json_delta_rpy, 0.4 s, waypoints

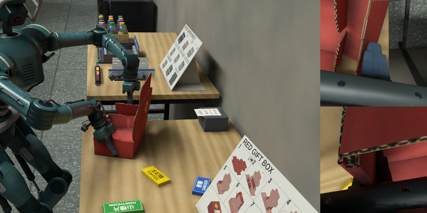R 494 -111 809, 47 -2 -88, 4 100 -1, 9. L 492 197 884, 0 0 -100, 3 100 0, 0. Base. Camera 842 -1582 1682, -11 91 -41, 99 13 4

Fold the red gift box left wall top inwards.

{"right": {"position": {"x": 0.0, "y": -0.1, "z": -8.0}, "rotation": {"roll": 0.1, "pitch": 0.1, "yaw": 0.0}, "grip": 0.06}, "left": {"position": {"x": 0.1, "y": -47.8, "z": 10.1}, "rotation": {"roll": -0.1, "pitch": 0.1, "yaw": 0.0}, "grip": 0.24}, "base": {"forward": -0.6, "left": 0.3, "turn_left": 0.0}}
